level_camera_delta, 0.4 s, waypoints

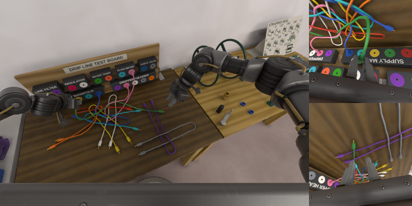R 84 584 429, -41 91 -7, 17 0 -98, 28. L -409 572 414, 2 79 62, -100 0 3, 14. Base. Head 0 54. Camera 723, 0 81 58, 100 0 0

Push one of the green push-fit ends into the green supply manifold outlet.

R500500500 L412547501503455501486 B500500500
